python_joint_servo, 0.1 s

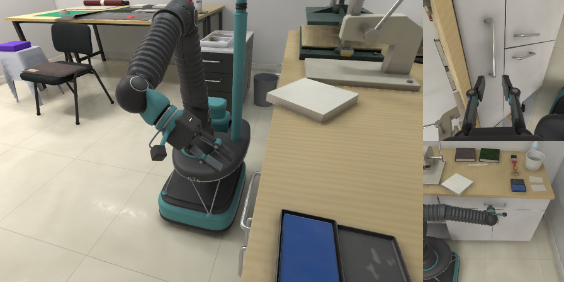R joints -6 10 100 57 73 -13, 545 243 102, 0 81 -59, 0 -59 -81, 35. Torso joints 122. Camera 950 350 443, -78 -25 -57, -29 96 -2
arm.servo_j([-0.112, 0.179, 1.746, 0.994, 1.275, -0.227])
arm.gripper.move(0.035)
torso.move(0.122)

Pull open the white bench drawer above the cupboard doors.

arm.servo_j([-0.108, 0.193, 1.749, 1.017, 1.273, -0.251])
